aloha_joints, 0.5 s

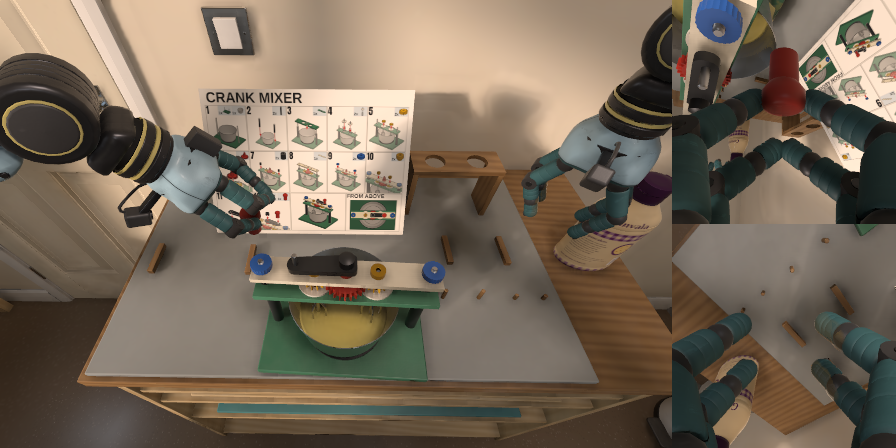R joints 98 70 -79 113 100 -106 -6, 420 -300 1113, 1 0 -100, 64 77 1, 40, tips 19 -28 131, 19 28 132, -19 28 131, -19 -28 131. L joints 91 68 -76 130 101 -62 -93, 422 106 1123, 27 -57 -78, 90 43 0, 20, tips 19 18 130, 19 -19 130, -19 -7 127, -19 5 126. Torso joints 735. Base. Head 0 50. Camera 130 0 1431, 64 0 -77, 0 -100 0
[1.586, 1.194, -1.327, 2.261, 1.770, -1.086, -1.623, 0.18, 0.019, 0.018, 0.130, 0.019, -0.019, 0.130, -0.019, -0.007, 0.127, -0.019, 0.005, 0.126, 1.719, 1.221, -1.385, 1.965, 1.745, -1.842, -0.102, 0.36, 0.019, -0.028, 0.131, 0.019, 0.028, 0.132, -0.019, 0.028, 0.131, -0.019, -0.028, 0.131, 0.735, 0.000, 0.000, 0.000, 0.002, 0.873]

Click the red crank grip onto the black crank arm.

[1.633, 1.066, -1.259, 2.320, 1.865, -1.135, -1.593, 0.05, 0.019, 0.003, 0.124, 0.019, 0.005, 0.120, -0.019, 0.003, 0.122, -0.019, -0.004, 0.122, 1.719, 1.221, -1.385, 1.965, 1.745, -1.842, -0.101, 0.36, 0.019, -0.029, 0.131, 0.019, 0.028, 0.131, -0.019, 0.029, 0.131, -0.019, -0.028, 0.131, 0.735, 0.000, 0.000, 0.000, 0.003, 0.873]
